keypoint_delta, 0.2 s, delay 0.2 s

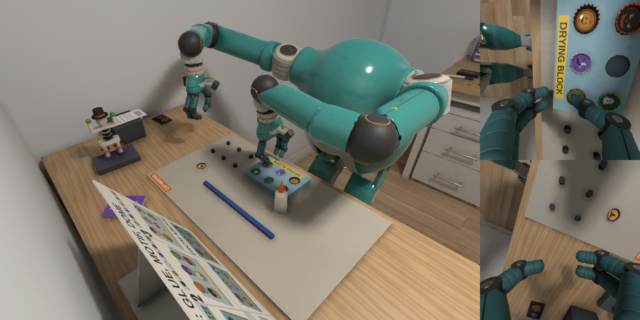R -157 440 876, 0 100 0, -39 0 -92, 42, tips 0 -30 129, 12 29 130, -12 29 130. L 76 512 712, 11 99 10, -74 15 -65, 32, tips 0 24 144, 12 -25 146, -12 -25 147. Base. Camera 557, -3 59 81, 100 5 0

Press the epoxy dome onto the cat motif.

R500500499502500503499500495t500500500i500500500m500499500 L499498500500501498507498504t500503502i500500500m500500500 B500500500
